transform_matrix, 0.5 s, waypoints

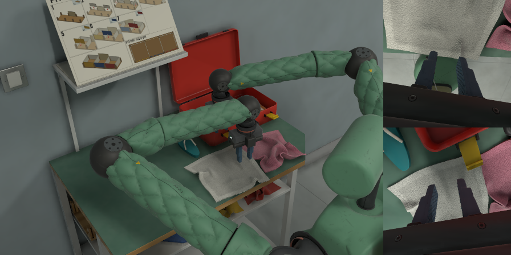R 773 -87 923, -1 0 -100, -17 -98 0, 31. L 586 -52 919, 2 0 -100, -17 -99 0, 30. Camera -408 791 1978, 69 -43 -58, -55 -83 -3
right matrix: 0.985 -0.174 -0.006 0.773 -0.174 -0.985 0.001 -0.087 -0.007 0.000 -1.000 0.923; gripper: 0.031
left matrix: 0.985 -0.171 0.021 0.586 -0.171 -0.985 -0.003 -0.052 0.021 0.000 -1.000 0.919; gripper: 0.030

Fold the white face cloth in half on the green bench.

right matrix: 1.000 0.010 -0.008 0.763 0.010 -1.000 -0.005 -0.036 -0.009 0.005 -1.000 0.883
left matrix: 1.000 0.011 -0.002 0.574 0.011 -1.000 0.004 -0.037 -0.002 -0.004 -1.000 0.879
